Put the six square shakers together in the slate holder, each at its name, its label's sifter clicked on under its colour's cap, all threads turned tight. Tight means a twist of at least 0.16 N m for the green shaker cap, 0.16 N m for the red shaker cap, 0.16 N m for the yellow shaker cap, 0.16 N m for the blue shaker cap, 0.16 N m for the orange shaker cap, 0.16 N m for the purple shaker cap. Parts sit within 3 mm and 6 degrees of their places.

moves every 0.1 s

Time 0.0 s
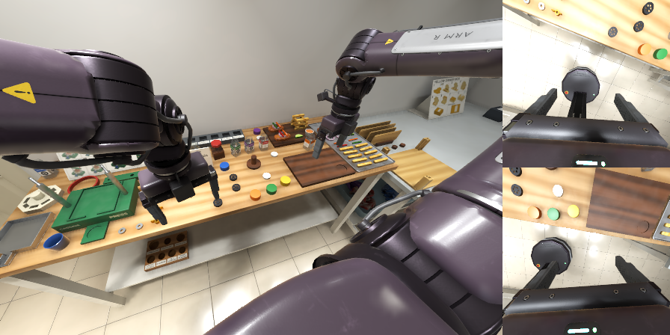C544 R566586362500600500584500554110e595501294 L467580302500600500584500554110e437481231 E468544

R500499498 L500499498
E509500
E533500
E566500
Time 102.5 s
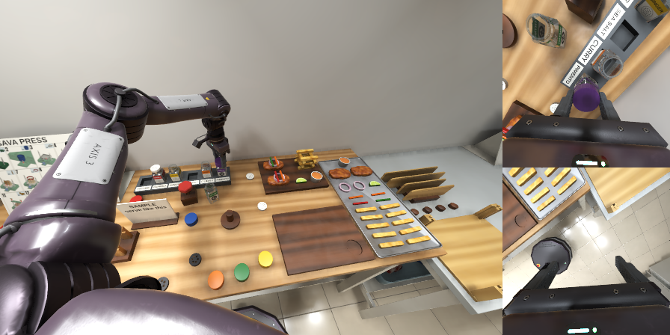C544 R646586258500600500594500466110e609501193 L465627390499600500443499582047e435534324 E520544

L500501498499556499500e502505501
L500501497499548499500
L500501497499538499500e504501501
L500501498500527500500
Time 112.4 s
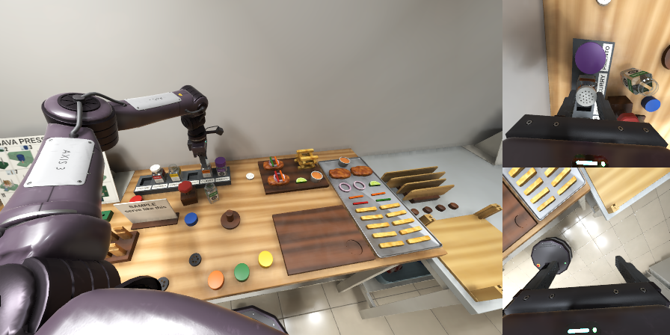C544 R646586259500600500594500466110e610501194 L448624387500600500516500401038e421536320 E520544

L499490497
L499494497
hold
hold
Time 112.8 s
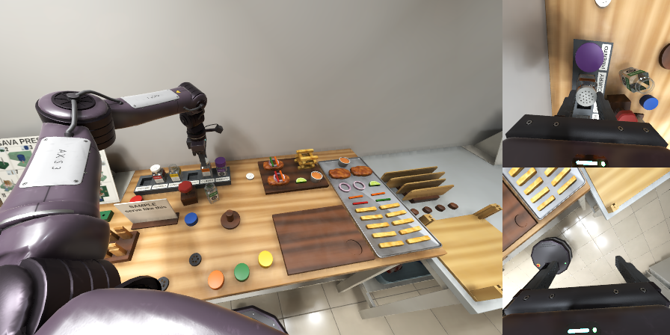C544 R646586258500600500594500466110e609501194 L448622387500600501516501401038e420535320 E520544

hold
hold
hold
L500503498
L500507498
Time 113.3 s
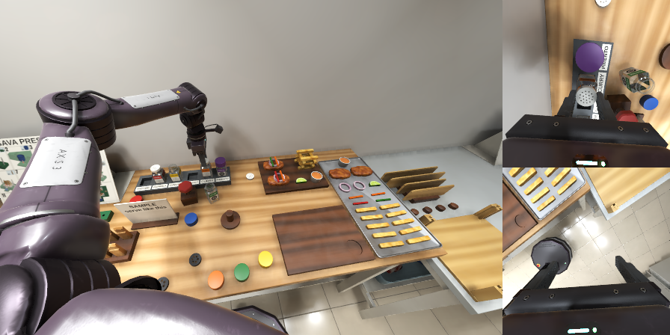C544 R646586258500600500594500466110e609501193 L448623387500600500516500401038e420536320 E520544

L499507498
L499505498e505500502
hold
hold
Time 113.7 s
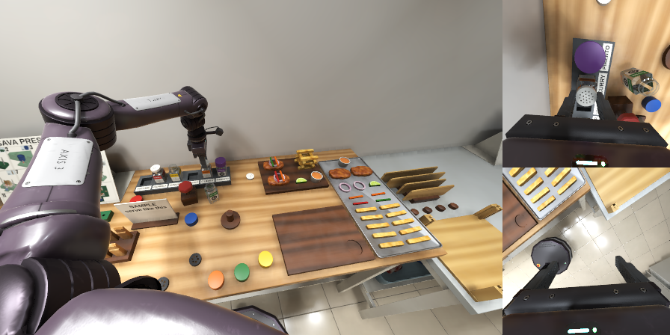C544 R646586259500600500594500466110e610501194 L448625387500600501516501401038e420536320 E520544

hold
hold
L500501499499500500516
hold
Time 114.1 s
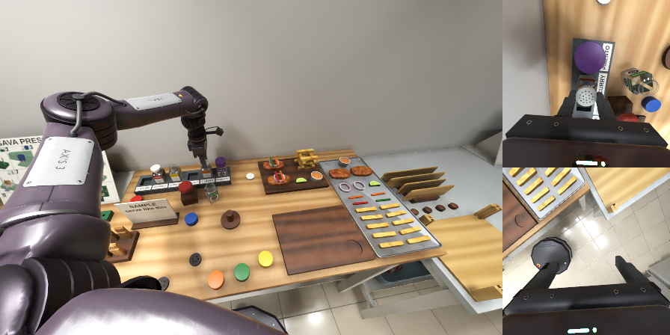C544 R646586259500600500594500466110e610501194 L448625387500600500516500401038e421536321 E520544

L499501498
L499501498
hold
hold
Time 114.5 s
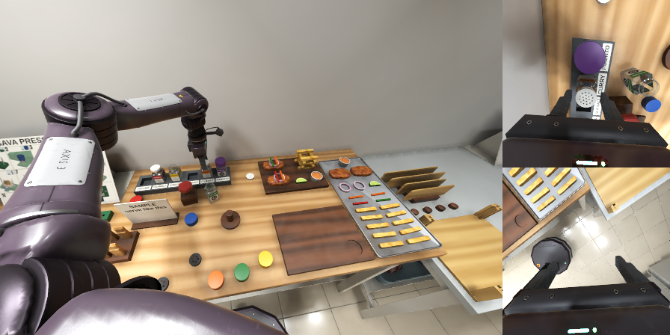C544 R646586259500600500594500466110e610501193 L448625387500600500516500401054e421536320 E520544

L502492499
L508480499
L522474500500499500500
L541477501500498500500
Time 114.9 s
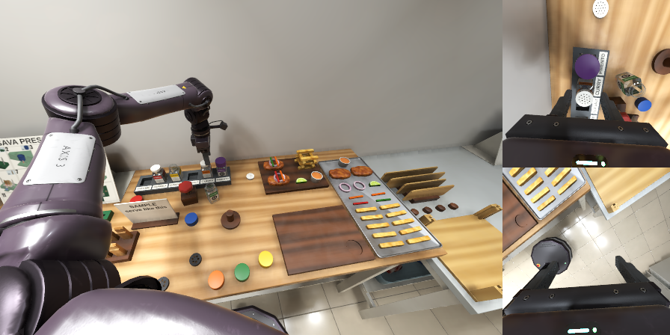C544 R646586259500600500594500466110e610501194 L456617388500600500517500401054e424533321 E520544

L556486502500498500500e543490510
L561497502500498500500e550495510
L561507502500497500500e553506509
L558517502500497500500
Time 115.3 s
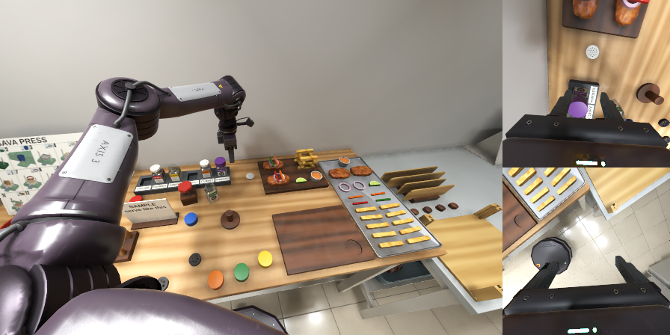C544 R646586259500600500594500466110e609501194 L482617389500600499521500402054e442532325 E520544

L550527502500498500500
L538538501501498500500
L525542500501498499500
L513537499
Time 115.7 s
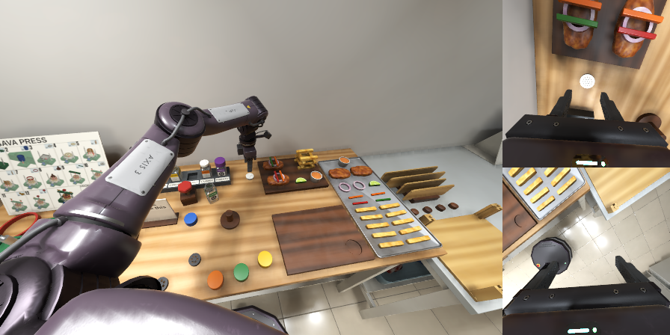C544 R646586258500600500594500466110e609501193 L497634390500600500524500403054e461543326 E520544

L505529499
L501522499
L499515498
L498506498500499500500
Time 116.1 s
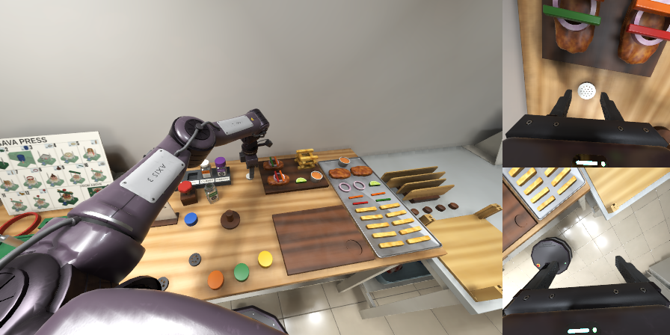C544 R646586258500600500594500466110e609501193 L499643390500600500524500403054e466551325 E520544

L498500498
hold
hold
hold
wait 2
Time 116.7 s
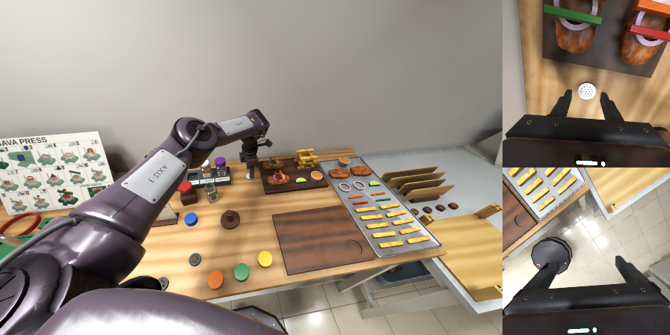C544 R646586258500600500594500466110e609501193 L499643390500600500524500403054e466551325 E520544

L496499497
hold
hold
hold
hold
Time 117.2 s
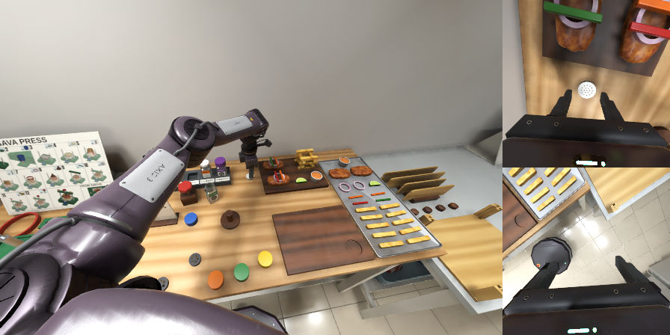C544 R646586258500600500594500466110e609501193 L498643390500600500524500403054e465551325 E520544

L499508497
L499517496
L498517497
L498511499
